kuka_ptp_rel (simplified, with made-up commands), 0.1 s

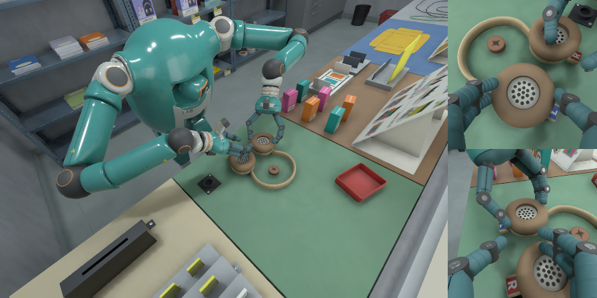R joints 60 62 -38 127 82 -46 75, 435 -24 72, 18 81 -56, 98 -20 4, 40, tips 0 -29 146, 12 28 146, -12 29 147. L joints 78 67 -54 129 -112 59 -72, 460 60 53, 31 -53 -79, -88 -47 -4, 73, tips 0 49 145, 12 -38 145, -12 -45 146. Torso joints 403. Base. Camera 775 -363 578, -54 41 -74, 68 73 -10

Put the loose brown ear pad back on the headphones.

R: PTP_REL {A1 0.00, A2 0.03, A3 0.02, A4 0.08, A5 -0.05, A6 0.00, A7 0.08}
R: GRIP(44.1)
L: PTP_REL {A1 0.45, A2 0.13, A3 0.29, A4 0.31, A5 0.45, A6 0.41, A7 0.29}
L: GRIP(58.2)
L: SET_thumb({thumb_x 0.0, thumb_y 2.3, thumb_z 0.4})
L: SET_index({index_x 0.0, index_y -1.3, index_z 0.6})
